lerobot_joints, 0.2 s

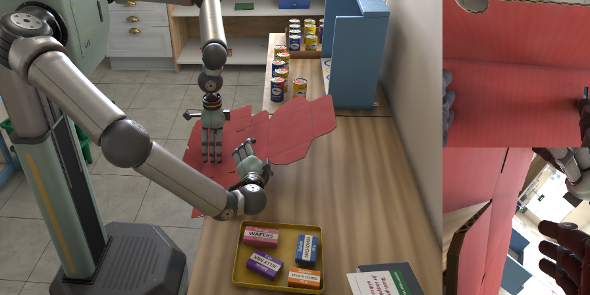R joints 63 34 -120 55 40 62 40, 583 -87 890, -2 99 -14, -70 8 71, 52, tips 0 -38 145, 23 32 146, 0 32 146, -23 32 146. L joints 81 19 -109 101 -67 -13 80, 443 48 819, 2 -4 -100, 1 100 -4, 126, tips 0 76 145, 23 -74 147, 0 -74 147, -23 -76 145. Torso joints 778. Base. Camera 647 -1095 1642, -13 80 -58, 99 12 -5
{"right_j1.pos": 63.4, "right_j2.pos": 33.6, "right_j3.pos": -119.5, "right_j4.pos": 55.0, "right_j5.pos": 40.0, "right_j6.pos": 61.7, "right_j7.pos": 40.0, "right_grip.pos": 41, "right_thumb_x.pos": 0.0, "right_thumb_y.pos": -38.1, "right_thumb_z.pos": 145.1, "right_index_x.pos": 23.0, "right_index_y.pos": 31.6, "right_index_z.pos": 146.3, "right_middle_x.pos": 0.0, "right_middle_y.pos": 31.6, "right_middle_z.pos": 146.3, "right_ring_x.pos": -23.0, "right_ring_y.pos": 31.6, "right_ring_z.pos": 146.3, "left_j1.pos": 81.0, "left_j2.pos": 19.2, "left_j3.pos": -109.1, "left_j4.pos": 100.7, "left_j5.pos": -67.2, "left_j6.pos": -12.8, "left_j7.pos": 79.5, "left_grip.pos": 100, "left_thumb_x.pos": 0.0, "left_thumb_y.pos": 75.8, "left_thumb_z.pos": 144.9, "left_index_x.pos": 23.0, "left_index_y.pos": -74.0, "left_index_z.pos": 146.6, "left_middle_x.pos": 0.0, "left_middle_y.pos": -73.6, "left_middle_z.pos": 146.8, "left_ring_x.pos": -23.0, "left_ring_y.pos": -76.3, "left_ring_z.pos": 145.3, "t1.pos": 777.5, "forward.pos": 0.0, "left.pos": 0.0, "turn_left.pos": 0.0}

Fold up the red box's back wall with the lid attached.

{"right_j1.pos": 71.5, "right_j2.pos": 33.4, "right_j3.pos": -132.7, "right_j4.pos": 60.9, "right_j5.pos": 41.5, "right_j6.pos": 56.0, "right_j7.pos": 29.1, "right_grip.pos": 43, "right_thumb_x.pos": 0.0, "right_thumb_y.pos": -39.1, "right_thumb_z.pos": 145.5, "right_index_x.pos": 23.0, "right_index_y.pos": 32.8, "right_index_z.pos": 146.4, "right_middle_x.pos": 0.0, "right_middle_y.pos": 32.8, "right_middle_z.pos": 146.4, "right_ring_x.pos": -23.0, "right_ring_y.pos": 32.8, "right_ring_z.pos": 146.4, "left_j1.pos": 80.4, "left_j2.pos": 17.0, "left_j3.pos": -109.8, "left_j4.pos": 97.2, "left_j5.pos": -68.3, "left_j6.pos": -11.8, "left_j7.pos": 79.8, "left_grip.pos": 93, "left_thumb_x.pos": 0.0, "left_thumb_y.pos": 71.9, "left_thumb_z.pos": 146.1, "left_index_x.pos": 23.0, "left_index_y.pos": -73.7, "left_index_z.pos": 147.0, "left_middle_x.pos": 0.0, "left_middle_y.pos": -74.0, "left_middle_z.pos": 146.7, "left_ring_x.pos": -23.0, "left_ring_y.pos": -67.4, "left_ring_z.pos": 149.1, "t1.pos": 776.6, "forward.pos": 0.1, "left.pos": -0.1, "turn_left.pos": 0.0}
